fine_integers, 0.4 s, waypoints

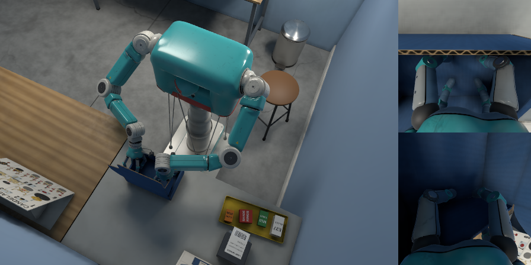R 500 -117 24, 58 19 -79, 67 -66 33, 52, tips 0 -29 123, 28 0 124, 0 36 123, -29 0 122. L 469 47 15, 0 0 -100, -75 66 0, 60, tips 0 37 124, 37 0 123, 0 -36 123, -37 0 123. Base. Camera 806 362 1435, -40 -18 -90, -45 89 2
49953,-11669,2444,26165,12451,9711,5190,0,-2910,12270,2751,0,12441,0,3620,12347,-2913,0,12157,46904,4685,1542,-12858,28658,-65,5967,0,3659,12375,3717,0,12333,0,-3648,12308,-3664,0,12332,0,0,0

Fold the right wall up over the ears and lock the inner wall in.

49630,-11931,4507,25963,12375,10012,10146,0,-6366,12101,5181,0,12323,0,5228,12364,-6582,0,12083,46720,4993,-433,-12855,28780,15,6069,0,3759,12373,4509,0,12469,0,-3675,12317,-4594,0,12549,15,0,4
